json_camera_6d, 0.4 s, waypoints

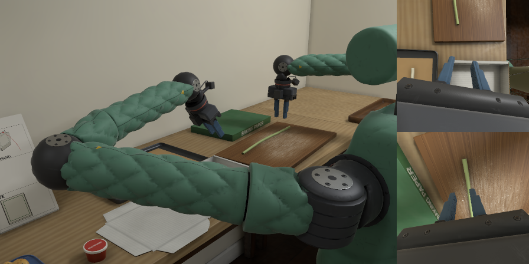R 349 -73 1760, -1 96 29, 79 18 -58, 28. L 59 -1 1377, 46 65 60, 61 25 -75, 34. Camera 599, -2 -95 -32
{"right": {"position": [0.349, -0.073, 1.760], "rotation": [0.611, -0.229, 0.758, 0.792, 0.183, -0.583], "gripper": 0.028}, "left": {"position": [0.059, -0.001, 1.377], "rotation": [0.638, -0.715, 0.288, 0.615, 0.246, -0.749], "gripper": 0.034}}

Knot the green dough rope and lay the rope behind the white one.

{"right": {"position": [0.398, -0.083, 1.793], "rotation": [0.604, -0.263, 0.752, 0.797, 0.179, -0.577], "gripper": 0.028}, "left": {"position": [0.097, -0.011, 1.385], "rotation": [0.651, -0.709, 0.273, 0.594, 0.251, -0.764], "gripper": 0.034}}
